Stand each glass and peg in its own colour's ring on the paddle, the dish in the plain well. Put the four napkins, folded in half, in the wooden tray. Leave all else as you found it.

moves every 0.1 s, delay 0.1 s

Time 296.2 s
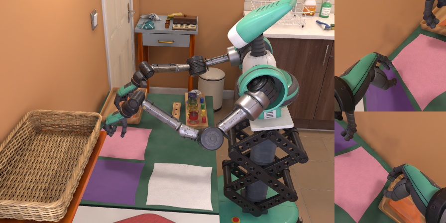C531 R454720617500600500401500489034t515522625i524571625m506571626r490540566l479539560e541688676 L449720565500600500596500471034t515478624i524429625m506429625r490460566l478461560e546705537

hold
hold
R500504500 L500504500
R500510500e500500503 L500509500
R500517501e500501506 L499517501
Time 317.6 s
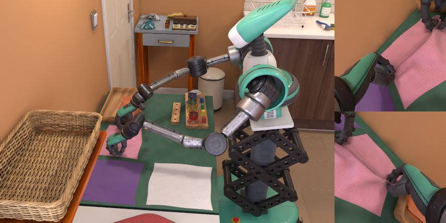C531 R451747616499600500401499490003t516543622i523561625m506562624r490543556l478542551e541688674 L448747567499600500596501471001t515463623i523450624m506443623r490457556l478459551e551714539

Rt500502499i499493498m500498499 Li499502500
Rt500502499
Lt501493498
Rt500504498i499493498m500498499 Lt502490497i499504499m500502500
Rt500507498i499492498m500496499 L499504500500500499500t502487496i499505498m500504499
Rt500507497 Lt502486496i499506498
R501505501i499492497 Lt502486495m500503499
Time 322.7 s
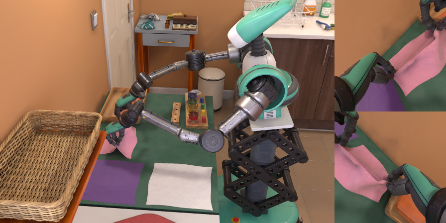C531 R452733616501600500401501490000t516545622i523556625m506559624r490543556l478542551e539680677 L447733568500600500596500470000t514459624i525452625m506448623r490457556l478459551e548709539

R500482500 L500481501
R500481500 L500481500
R500481501 L500481500500499500500
R500481501500499500500 L500481501
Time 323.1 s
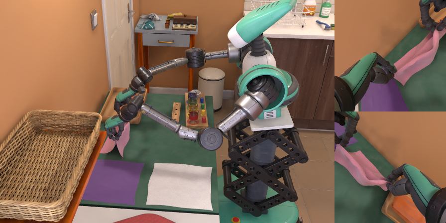C531 R452725616501600500401501490000t516545622i523556625m506559624r490543556l478542551e539677677 L447725568500600500596500470000t514459624i525452625m506448623r490457556l478459551e546707539

R500481501 L500482502
R500482502 L500481502
R500482502e499489502 L500482502
R500482502 L499482503
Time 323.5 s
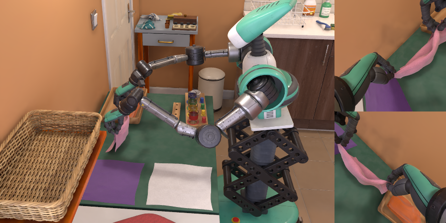C531 R452718617501600500401501489000t516545622i523556625m506559624r490543556l478542551e538674678 L447718569500600500596500471000t514459624i525452625m506448623r490457556l478459551e544704540

R499482503 L499482503
R499482503500500501500 L499482503
R499484503 L499485503
R500487502 L499487502
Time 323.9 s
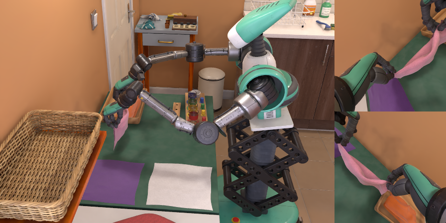C531 R451710618500600500401500489000t516545622i523556625m506559624r490543556l478542551e538670679 L447710570500600500596500471000t514459624i525452625m506448623r490457556l478459551e541700541

R499490502 L500490501
R499493501 L500493501
L500496501
R501499500
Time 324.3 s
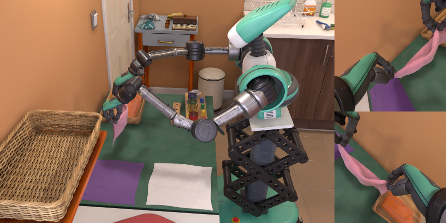C531 R451706619500600500401500489000t516545622i523556625m506559624r490543556l478542551e538668679 L446706570500600500596500471000t514459624i525452625m506448623r490457556l478459551e539698542

hold
hold
hold
hold
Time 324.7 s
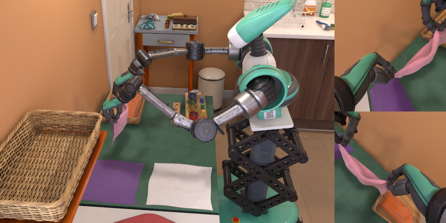C531 R451706619500600500401500489000t516545622i523556625m506559624r490543556l478542551e538668679 L446706570500600500596500471000t514459624i525452625m506448623r490457556l478459551e539698542

hold
hold
R500499500
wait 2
R500499502 L500499502
R500499505500500501500 L500499505
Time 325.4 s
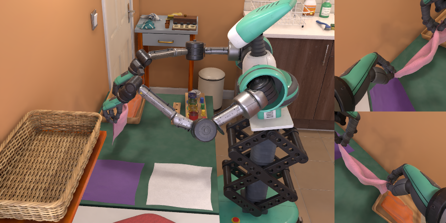C531 R451706619500600500401500489000t516545622i523556625m506559624r490543556l478542551e538668679 L446706570500600500596500471000t514459624i525452625m506448623r490457556l478459551e539698542

R500498510 L499498510500500501500
R499498514500500502500 L499497514500500502500
R499496517500500503500 L499496517501500503500
R499496520500500503500 L499496520501500504500
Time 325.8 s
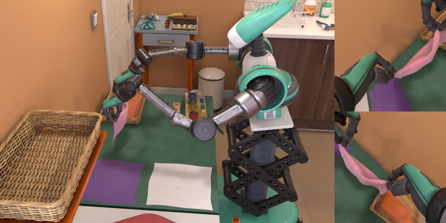C531 R450705622498600500401498489000t516545622i523556625m506559624r490543556l478542551e538668682 L446705574499600500596501471000t514459624i525452625m506448623r490457556l478459551e539698543

R498495523501500503500 L498496523500500504500
R498495526501500504500e504498524 L498496526500500504500
R497495529500500504500 L497495529500500504500
R497495532500500504500 L497494531501500505500
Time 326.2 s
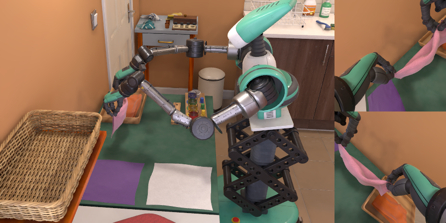C531 R449704631493600501401493489000t516545622i523556625m506559624r490543556l478542551e539669691 L445704583493600500596506471000t514459624i525452625m506448623r490457556l478459551e538699547

R497496533500500504500 L497495533501500505500
R496496533501500505500 L497496533501500505500
R496496532501500505500 L496497532500500505500
R496497532500500505500 L495497532500500505500
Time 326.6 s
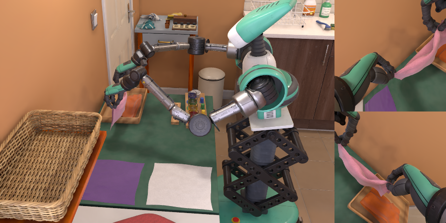C531 R447702645486599501402487489000t516545622i523556625m506559624r490543556l478542551e542670702 L443702597487599502595513471000t514459624i525452625m506448623r490457556l478459551e536699553

R495498533500501505500e510500522 L495498533501500505500
R495498533501501505500 L495498533501500505500
R495498533501500505500 L494499532501500506500
R494500532500500505500 L494499532500500506500e495493511
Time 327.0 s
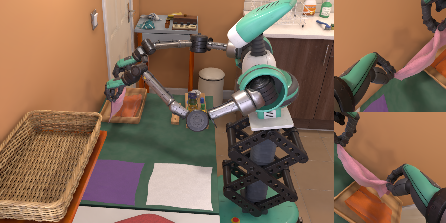C531 R445701659479598502403480489000t516545622i523556625m506559624r490543556l478542551e546670712 L440701610480598502594520472000t514459624i525452625m506448623r490457556l478459551e535699561

R493500532500500505500 L494500532500500505500e495490509
R494500532501500505500 L494499531501500505500e496492513
R494499533501500505500 L494500532501500505500
R494500533500500505500 L494500532501500505500
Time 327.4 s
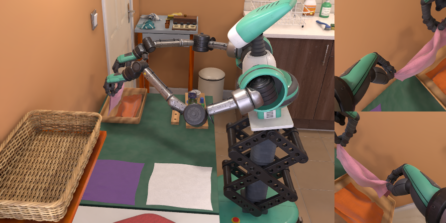C531 R442701672472596503404473489000t516545622i523556625m506559624r490543556l478542551e551672719 L437701624473596502592527472000t514459624i525452625m506448623r490457556l478459551e533695566

R494501532500500505500 L494501533501500505500
R493502532500500505500 L493502532501500506500
R491504530501500505500 L491504530500500506500
R490506528501500505500 L490506527500500505500e499490519
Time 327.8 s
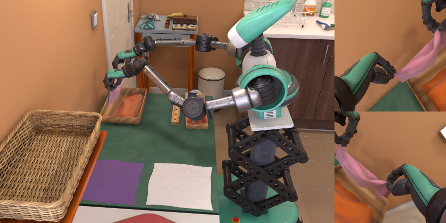C531 R439701686466594503407466489000t516545622i523556625m506559624r490543556l478542551e554674724 L434701637466594503590534472000t514459624i525452625m506448623r490457556l478459551e532693576

R490510521500501504500e502502502 L490509521501500504500e499489513
R489514513500501504500 L489513513501500504500e499491507
R489514506 L489514506501500504500e499492503
R491515502501500502500 L491514502501500503500e498494501
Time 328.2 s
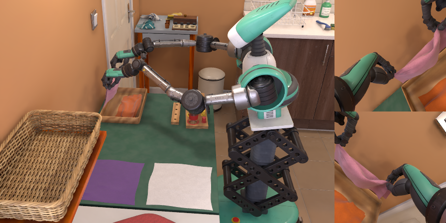C531 R434705695460592504409460489000t516545622i523556625m506559624r490543556l478542551e555675725 L429705647460592504588539472000t514459624i525452625m506448623r490457556l478459551e532689582

R492510501500500503500 L492511501e499494500
R494509501 L494509500500500502500e499497501
R497505500500500501500 L497505500e499499500
L499501500
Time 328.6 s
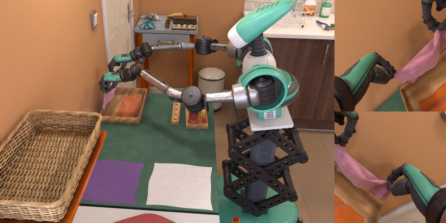C531 R430710696457590504410458489000t516545622i523556625m506559624r490543556l478542551e554678722 L426711647457590504586542472000t514459624i525452625m506448623r490457556l478459551e531686583

hold
R500499500
hold
hold
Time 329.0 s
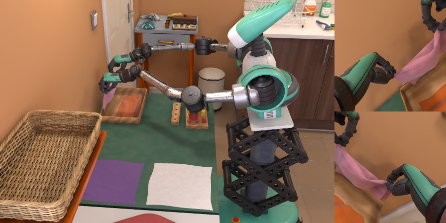C531 R430711696457590504410458489000t516545622i523556625m506559624r490543556l478542551e554678722 L425711647457590504586543472000t514459624i525452625m506448623r490457556l478459551e531686583

hold
hold
hold
hold
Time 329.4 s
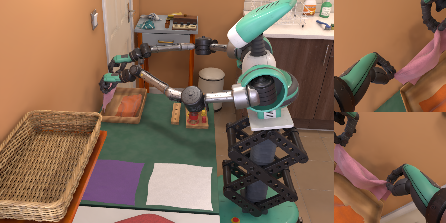C531 R430711696457590504410458489000t516545622i523556625m506559624r490543556l478542551e554678722 L425711647457590504586543472000t514459624i525452625m506448623r490457556l478459551e531686583

R503498500 L503498500500500499500
R507496500500500498500 L507496499500500498500
R511493499500500497500 L511493498500500497500
R515491498500500496500 L515491498499500496500
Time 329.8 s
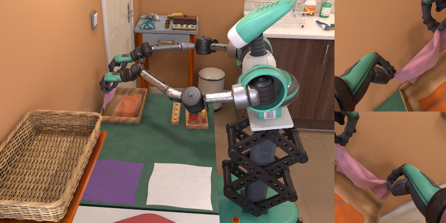C531 R432710696459591504409459489000t516545622i523556625m506559624r490543556l478542551e554678723 L427710647458591504587541472000t514459624i525452625m506448623r490457556l478459551e531686582

R519490498499500494500 L519490498499500494500
R521490497499500493500 L521490498499500493500
R523492497499499493500 L523492497500500493500
R524495497499499493500 L524495498500501493500
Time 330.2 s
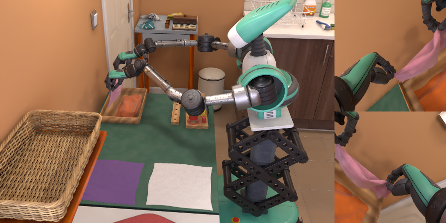C531 R440706695466594503406466489000t516545622i523556625m506559624r490543556l478542551e557676727 L435706646466594503590534472000t514459624i525452625m506448623r490457556l478459551e531688578

R524498498499500493500 L524498497499500493500
R524500498500500493500 L524499498499500493500
R524502498500500493500 L525502497499500492500
R524502497499500493500 L525503498499500492500
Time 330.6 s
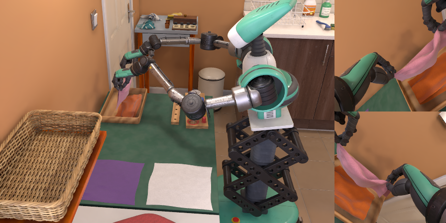C531 R450706694475597503404475489000t516545622i523556625m506559624r490543556l478542551e562675732 L446706645475597503593525472000t514459624i525452625m506448623r490457556l478459551e531690573

R524503497499500493500e510495509 L524503497499500493500
R524504497499500493500 L523503498499500493500
R521503498499500493500 L521503498499500494500e501502493
R518502499500500494500 L518502498500500494500
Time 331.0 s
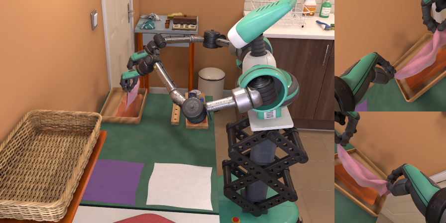C531 R461708693484599502402484490000t516545622i523556625m506559624r490543556l478542551e566673735 L456707644484599502595515471000t514459624i525452625m506448623r490457556l478459551e532693571

R513501499500499496500 L514502498
R509502499500499497500 L510502499500501497500
R505501499 L505501500499501498500
hold
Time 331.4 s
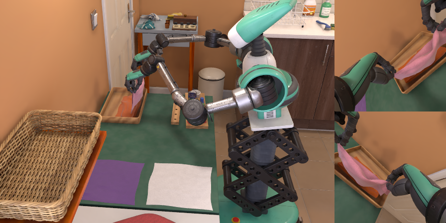C531 R466708692489599501401490489000t516545622i523556625m506559624r490543556l478542551e568673737 L462708644489599502595511471000t514459624i525452625m506448623r490457556l478459551e532694568

hold
hold
hold
hold
hold
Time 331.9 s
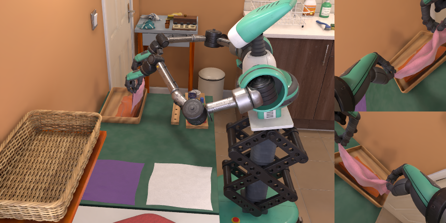C531 R466708692490599501401490489000t516545622i523556625m506559624r490543556l478542551e568673737 L462708644490599501595510471000t514459624i525452625m506448623r490457556l478459551e532694569

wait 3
R501501500 L502501500
R503502500 L503502500
R505505499 L505505499
R506507499 L506506499
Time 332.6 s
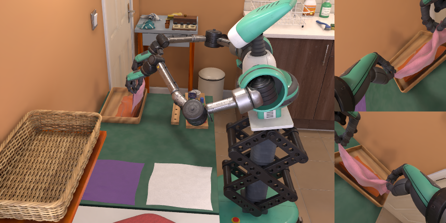C531 R467709692490599501401490489000t516545622i523556625m506559624r490543556l478542551e569673737 L462709644490599501595510471000t514459624i525452625m506448623r490457556l478459551e533694568

R506509499 L506508500
R505509500499501500500 L505509500500499500500
R501510500 L501511500
R496510500 L496510500
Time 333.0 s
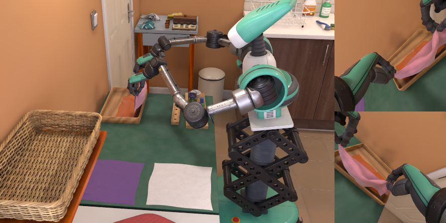C531 R469713692490599501401490490000t516545622i523556625m506559624r490543556l478542551e571674739 L465713644490599501595510471000t514459624i525452625m506448623r490457556l478459551e534697567

R492509500 L491508500
R490507501 L490507501
R489505501 L489506501
R489505501 L489505501
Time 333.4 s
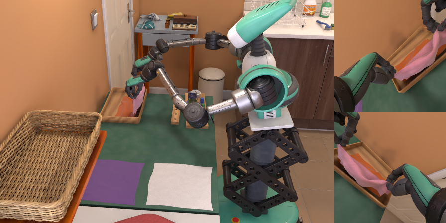C531 R465717692490599501401490490000t516545622i523556625m506559624r490543556l478542551e569676737 L461717644490600501595510471000t514459624i525452625m506448623r490457556l478459551e534697568

R490504501 L490503501
R491504501 L492503501
R493502500500500500500 L494503500
R495501501 L495502500
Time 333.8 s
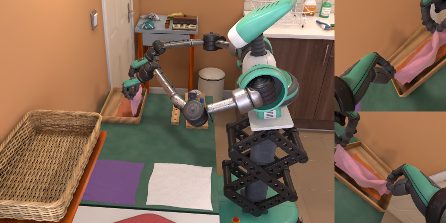C531 R461719693490599501401490490000t516545622i523556625m506559624r490543556l478542551e566677735 L457718644490600501595510471000t514459624i525452625m506448623r490457556l478459551e533696570

R498500500
hold
hold
hold
L500500500
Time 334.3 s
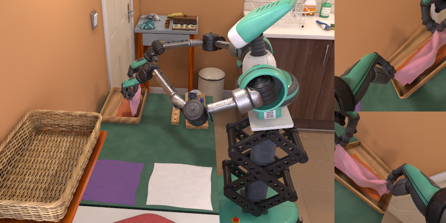C531 R460719693490599501401490490000t516545622i523556625m506559624r490543556l478542551e565677734 L456719644490599501595510471000t514459624i525452625m506448623r490457556l478459551e533696571

hold
hold
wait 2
R502501500 L501501500
R504503500 L501503500
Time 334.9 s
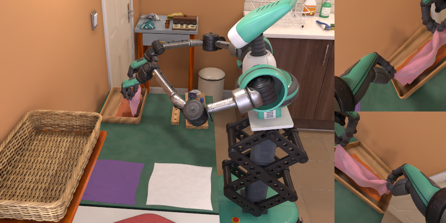C531 R460719693490599501401490490000t516545622i523556625m506559624r490543556l478542551e565677734 L456719644490599501595510471000t514459624i525452625m506448623r490457556l478459551e533696571

R506505499 L501505500
R508507499 L502506500
R509507499 L502507500
R509507500 L502507500
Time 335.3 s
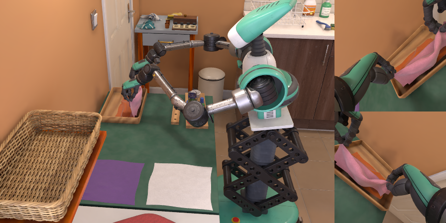C531 R463721692490599501401490490000t516545622i523556625m506559624r490543556l478542551e567678735 L456721645490599501595510471000t514459624i525452625m506448623r490457556l478459551e534697571

R509507499 L502507500
R508508499 L502507500
R507506499 L502506500
R505504499 L502504500
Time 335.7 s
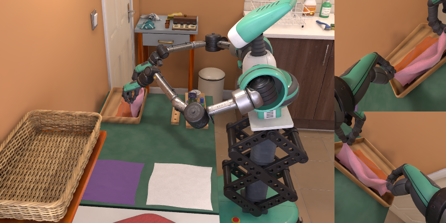C531 R467725692490599501401490490000t516545622i523556625m506559624r490543556l478542551e569679737 L457724645490599501595510471000t514459624i525452625m506448623r490457556l478459551e535699570

Re501496501
L500500499
hold
hold
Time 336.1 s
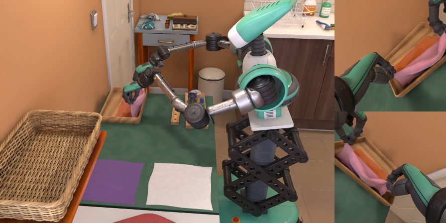C531 R467725692490599501401490490000t516545622i523556625m506559624r490543556l478542551e570678738 L457725644490599501595510471000t514459624i525452625m506448623r490457556l478459551e535699570

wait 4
L501499500
hold
L500499500
hold
hold
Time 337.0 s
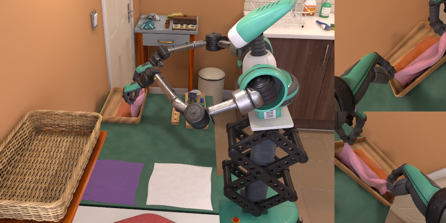C531 R467725692490599501401490490000t516545622i523556625m506559624r490543556l478542551e570678738 L457725644490599501595510471000t514459624i525452625m506448623r490457556l478459551e535699570

hold
R499500500 L499500500
R497501500 L498501500
R495502500 L496502500500500499500
R493503500501499499500 L495502500
R491503501 L493503501
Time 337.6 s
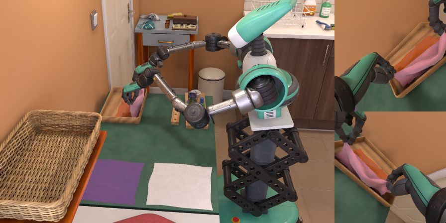C531 R466726692490600501401490490000t516545622i523556625m506559624r490543556l478542551e569678737 L456725644490600501595509471000t514459624i525452625m506448623r490457556l478459551e535699571

R490504501 L492504501
R489505502 L491505501
R488506502 L491505500500500499500
R487505501500500499500 L491506501
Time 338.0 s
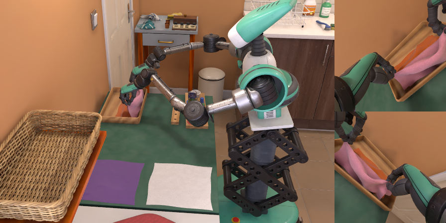C531 R462728692491600501401491489000t516545622i523556625m506559624r490543556l478542551e566679734 L453727645491600501595509471000t514459624i525452625m506448623r490457556l478459551e534698573

R487506501 L490506501
R487506501 L490506500500500500500
R488507502500501500500 L491506500
R488507501 L492507501500500499500
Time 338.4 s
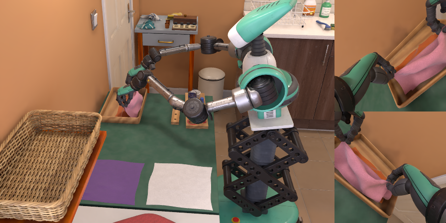C531 R457731693492600501401493489000t516545622i523556625m506559624r490543556l478542551e562680731 L449730645492600501595508471000t514459624i525452625m506448623r490457556l478459551e534696576

R489507501500500499500 L492508500
R489508501 L492508500
R489508501 L492509500500500500500
R489509502500500500500 L493509501
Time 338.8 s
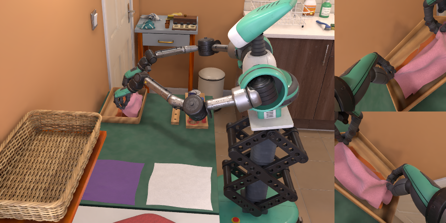C531 R452734694494600501401494489000t516545622i523556625m506559624r490543556l478542551e558681726 L445733645493600501595506471000t514458624i525452625m506448623r490457556l478459551e534695579

R489508501 L493509501500500499500
R490508501500500500500 L494508501e498493507
R491508501500500499500 L494507501e498493505
R492507501 L495506500e499494505
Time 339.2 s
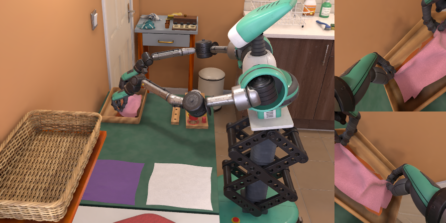C531 R447738694494600501401494489000t516545622i523556625m506559624r490543556l478542551e555683722 L442737646495600501596505471000t514458624i525452625m506448623r490457556l478459551e534692583

R493504501 L496505499e499495505
R496503501 L497503500500500500500e499494505
R497503500 L498503500e499495504
hold
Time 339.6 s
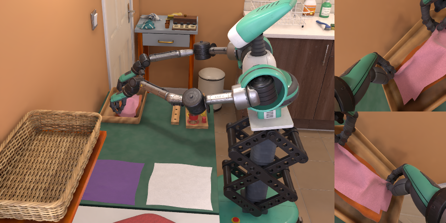C531 R444740694495600501401495489000t516545622i523556625m506559624r490543556l478542551e552684718 L440740645495600500596505471000t514458624i525452625m506448623r490457556l478459551e533690585

hold
hold
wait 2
R500500500t501506497i499494498m500497499r500500501l500500501 Lt503488495i497507497m500502499r500500501
Rt500496500i500501499m500502500r500499502l500500503 Lt502499498i499496500m500495500r501502503l500500502
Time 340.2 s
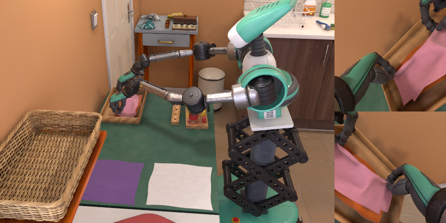C531 R444740694495600501401495489000t516545622i523556625m506559624r490543556l478542551e552684718 L440740646495600500596505471000t514458624i525452625m506448623r490457556l478459551e533689586

Rt499484502i500510500m500508501r500499505l501498506 Lt501512500i499484501m500486502r501503506l501503505
Rt499480503i501513501m500510502r500498505l501497507 Lt501517501i499480501m500484502r500502508l501502505
Rl500499503 Lt501518502i499482500r500501507l500501503
Rr500500502l500500502 Lt500509501i499492500r500499503l500500502
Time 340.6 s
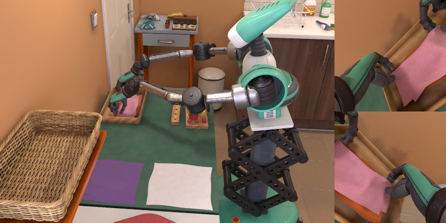C531 R444741695495600501401495489023t515529624i524566625m506567625r490541561l479539557e552684717 L440740646495600500596505471021t515471624i524435626m506433625r490460563l479461556e533689586

Rr500500502l500500502 Lt500503500r500500502l500500502
hold
Rr500500502 Ll500500502
Rr500500502
hold
Rr500499501
Rr500499501
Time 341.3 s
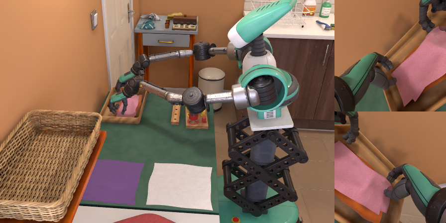C531 R444741694495600501401495489030t515524625i524569626m506569626r490540566l478539559e552684717 L440740646495600500596505471030t515476624i523431626m506431625r490460566l478461559e533689586

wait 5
R501498500 L500498500
R501494500 L500494500
R501488500500500499500 L499489501500500499500e497491500
R501483500 L499483500e496486499
R502479500500500499500 L500479500500500499500e495485496
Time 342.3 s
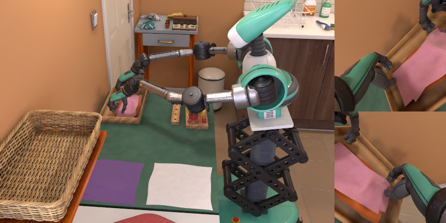C531 R444738694495600501401496489030t515524625i524569626m506569626r490540566l478539559e552683718 L440738646495600500596505471030t515476624i523431626m506431625r490460566l478461559e533688586

R504476501500500499500 L503477499500500499500e495488493
R507478500500500498500 L506478498500500498500e496492490
R507476501 L507477497
R509478501499500499500 L508478497500500499500
